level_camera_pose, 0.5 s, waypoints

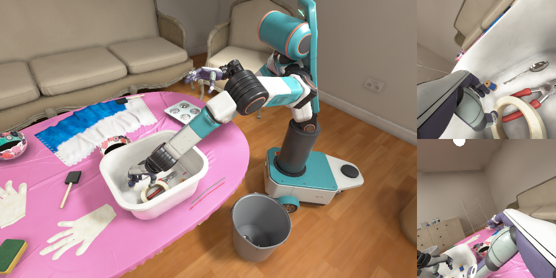R -29 476 918, -45 37 -81, -87 -36 32, 93, tips 15 -10 122, 21 103 119, 4 105 123, -13 105 119, -28 101 98. L -224 703 550, -10 99 -9, 86 4 -51, 42, tips 15 -19 122, 21 -76 123, 4 -76 123, -13 -76 120, -27 -76 107. Camera 1237, 2 65 76, 100 -3 0
R493619479455537419413464532093t500500500i500500500m500500500r500500500l500500500 L444676388490599491586504449042t500500500i500500500m500500500r500500500l500500500

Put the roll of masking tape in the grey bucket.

R493619480 L444687388504600496586495449042m500499500
